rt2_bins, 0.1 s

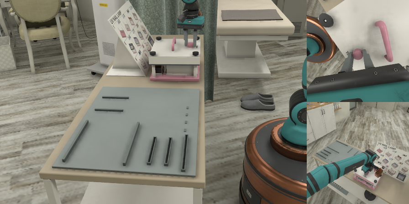R 576 107 136, 0 0 -100, 98 20 0, 28. Camera -35 1363 610, 48 -73 -48, -85 -53 -5

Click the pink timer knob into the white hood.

0 128 128 124 128 128 128 212
